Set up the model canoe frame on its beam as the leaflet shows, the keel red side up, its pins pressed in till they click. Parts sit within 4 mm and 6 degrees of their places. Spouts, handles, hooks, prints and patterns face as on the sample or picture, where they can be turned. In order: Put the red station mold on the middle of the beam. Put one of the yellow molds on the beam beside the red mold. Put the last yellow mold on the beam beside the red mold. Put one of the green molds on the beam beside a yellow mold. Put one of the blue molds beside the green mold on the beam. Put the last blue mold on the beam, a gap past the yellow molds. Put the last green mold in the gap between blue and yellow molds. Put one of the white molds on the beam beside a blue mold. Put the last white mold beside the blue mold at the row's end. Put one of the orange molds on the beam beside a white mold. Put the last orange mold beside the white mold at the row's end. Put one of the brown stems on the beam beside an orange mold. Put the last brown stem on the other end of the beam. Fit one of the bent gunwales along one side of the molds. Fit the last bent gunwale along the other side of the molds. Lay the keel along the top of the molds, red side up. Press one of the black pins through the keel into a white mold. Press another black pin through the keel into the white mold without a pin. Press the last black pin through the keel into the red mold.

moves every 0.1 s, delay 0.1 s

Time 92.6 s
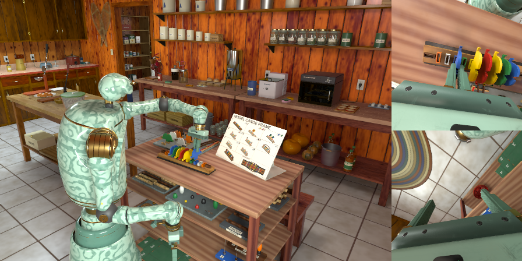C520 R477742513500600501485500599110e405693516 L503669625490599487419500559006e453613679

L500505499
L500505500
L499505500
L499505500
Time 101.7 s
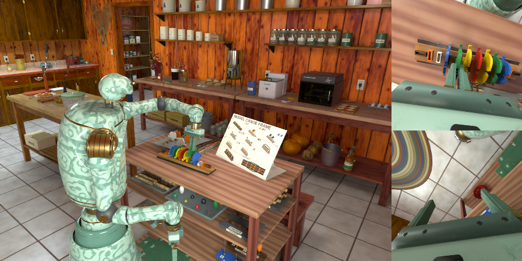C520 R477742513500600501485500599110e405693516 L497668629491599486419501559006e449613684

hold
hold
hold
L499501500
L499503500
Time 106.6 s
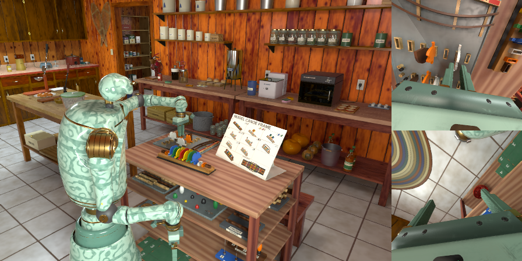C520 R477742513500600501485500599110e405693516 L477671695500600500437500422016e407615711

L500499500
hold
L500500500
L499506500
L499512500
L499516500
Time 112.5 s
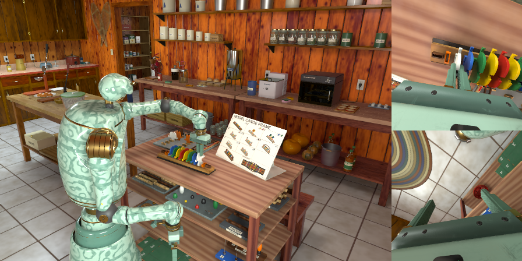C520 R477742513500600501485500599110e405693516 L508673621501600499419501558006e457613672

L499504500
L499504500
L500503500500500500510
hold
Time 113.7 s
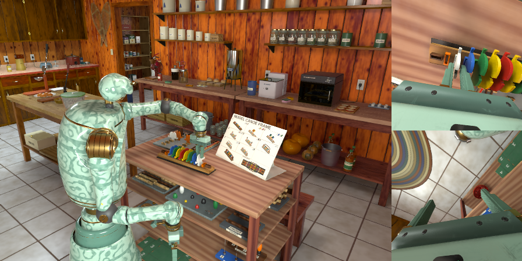C520 R477742513500600501485500599110e405693516 L508675621501600499419501558016e457614672

L499477502
L494470511500499500500
L489470523500496500500
L484475535499489501500
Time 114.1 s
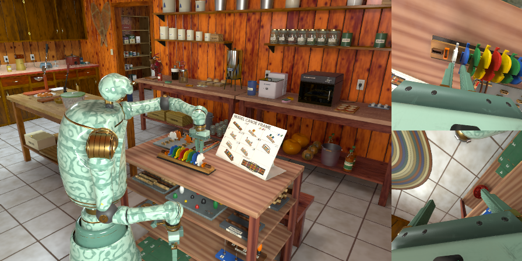C520 R477743513500600501485499599110e405693516 L506664626501600499417501556016e454608677

L479482544498483502500
L477490548498478501500
L477497549498475501500
L477501550498473501500
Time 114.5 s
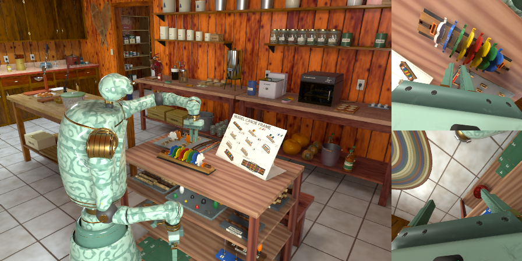C520 R477742513500600501485499599110e405693516 L497659646501600496404502528016e440607693

L477503550498473501500
L477504549497473501500
L478504548497474501500
L478504549498474500500
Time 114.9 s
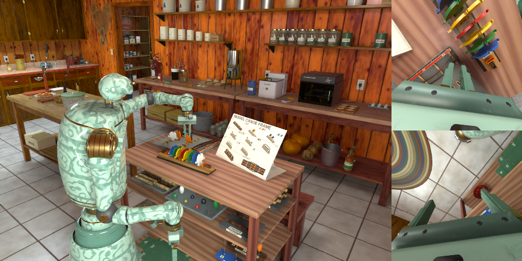C520 R477742513500600501485499599110e405693516 L488660665502600492400501492016e427609703

L478505549498474500500
L478504549498474500500
L478504550498474499500
L478504550498473499500
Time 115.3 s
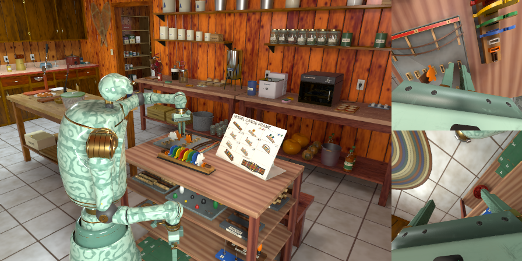C520 R477742513500600501485499599110e405693516 L477663689507599490413501450016e403613711

L478504549498474499500
L479503549499475498500
L479503549499476498500
L480504545499482499500
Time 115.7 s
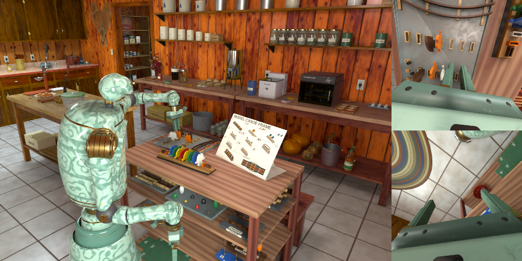C520 R477742513500600501485499599110e405693516 L468664711513599491439501421016e389615713

L483506539500489499500
L488508528500494500500
L492509517
L496508507
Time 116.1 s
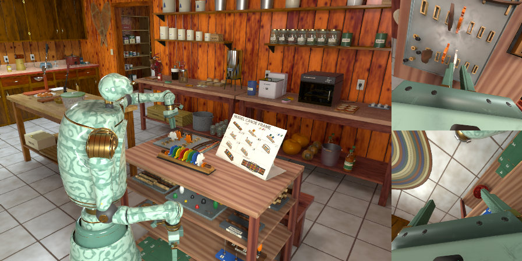C520 R477742513500600501485500599110e405693516 L462668724515599491448500414016e384615713

L499506501
L500504500
hold
hold
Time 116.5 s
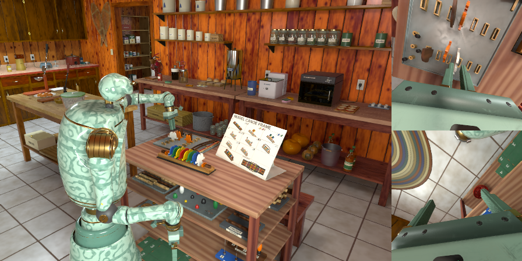C520 R477742513500600501485500599110e405693516 L462670724515599491448500415016e384615713

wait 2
L500507499
L500514499
L499518500
L499517500
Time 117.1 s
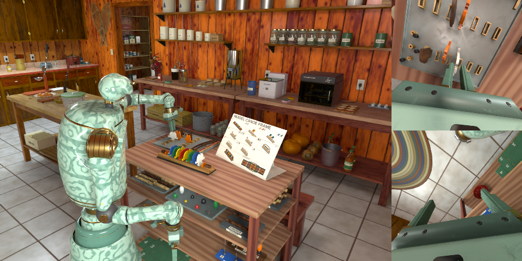C520 R477742513500600501485500599110e405693516 L462674724514599491448500415016e384616713

L499514500
L500510500
L500505500
L500502500
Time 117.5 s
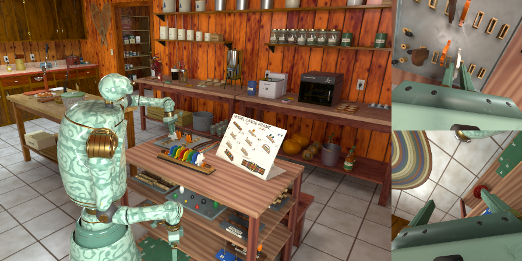C520 R477742513500600501485500599110e405693516 L462680724514599491448500415016e384616713

L499501500
hold
hold
L500499500501500500484
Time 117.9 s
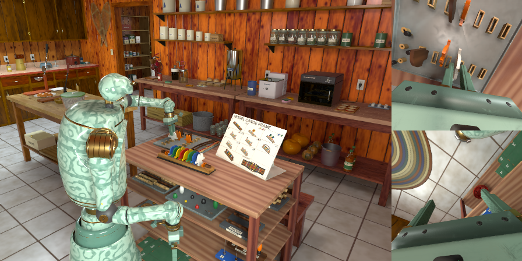C520 R477742513500600501485500599110e405693516 L462680724514599491448500415016e384616713

hold
hold
hold
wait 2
L500490499
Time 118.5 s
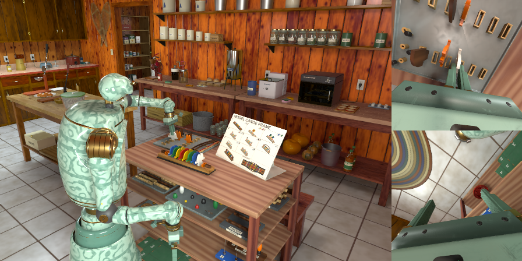C520 R477742513500600501485500599110e405693516 L462680724514599492448501415006e384616713

L500481498
L500479489500502500500
L500483478500506500500
L501488468499514500500
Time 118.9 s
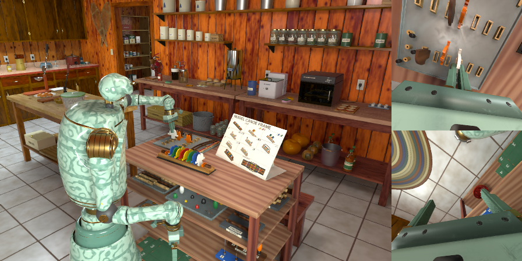C520 R477742513500600500485500599110e405693516 L462673721515599492446501416006e383615713

L501492463499522500500
L501494462500527500500
L500495463500528500500
L500495464499528500500
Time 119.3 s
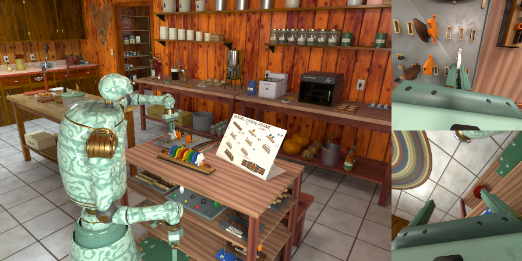C520 R477742513500600501485500599110e405693516 L463670705511599488421502439006e385615713

L500495464499528500500
L500495464499528501500
L500494465500528500500
L501494465500529500500e518496500
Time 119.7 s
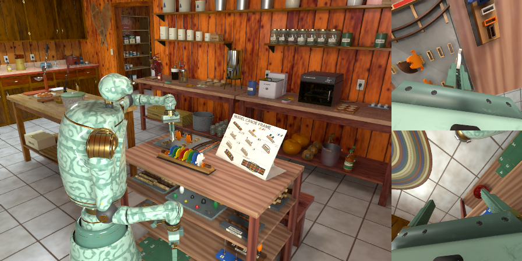C520 R477742513500600500485500599110e405693516 L463668690505599484403501477006e390616713

L500494465499528500500
L500494465499528500500
L500496465500528500500
L501496465500528500500
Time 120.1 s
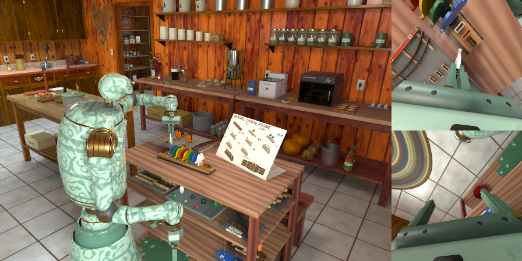C520 R477742513500600500485500599110e405693516 L463666674498599484402501520006e400614712

L500496465500527500500
L500498465500522500500
L500502467500516501500
L500506475499509500500
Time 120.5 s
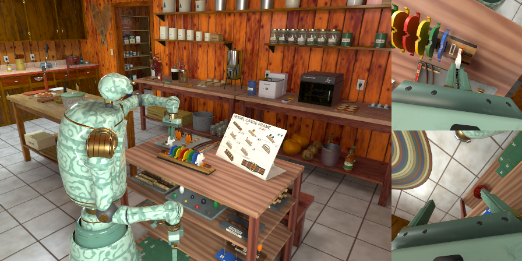C520 R477742513500600500485500599110e405693516 L463665659492599486416501554006e412614709

L500507485499503500500
L500506494
L500505498
L500503500
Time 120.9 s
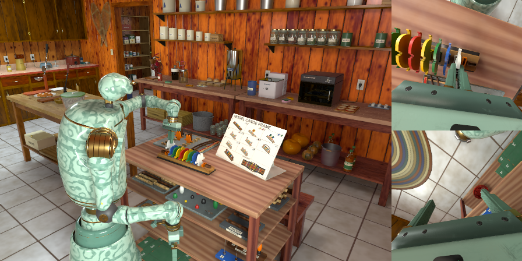C520 R477742513500600500485500599110e405693516 L464667653491599486419501559006e414615708

L499502500
hold
hold
L500499500
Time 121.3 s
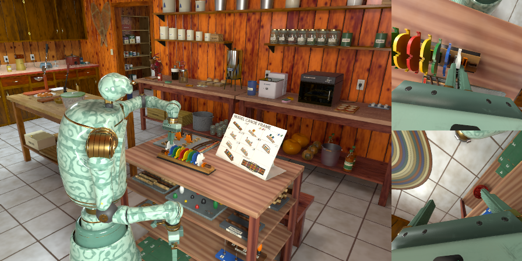C520 R477742513500600501485500599110e405693516 L464669653491599486419501558006e414615708

hold
L500500500
L500502500
L500504500500501500500
L499505500
L499505500
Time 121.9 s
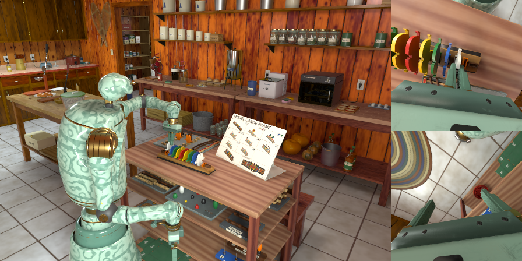C520 R477742513500600501485500599110e405693516 L464670653491599486419501559006e414616708

L500505500
L500505500
L500505500
L500505500
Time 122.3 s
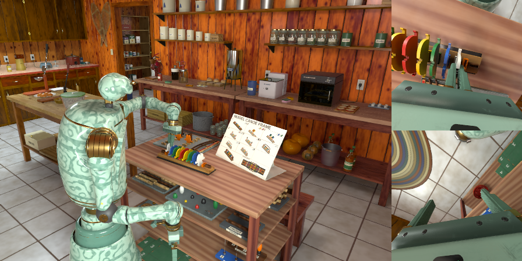C520 R477742513500600501485500599110e405693516 L464672653491599486419501559006e414617708

L500504500
L500504500
L500504500
L500504500501500500510
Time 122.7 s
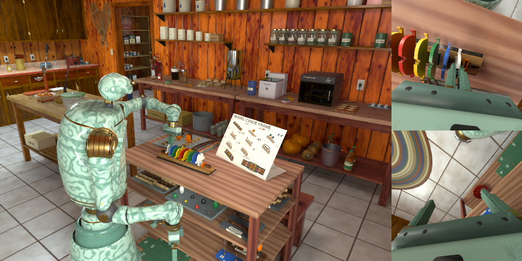C520 R477742513500600501485500599110e405693516 L464675653491599486419501559006e415618708

hold
hold
hold
hold
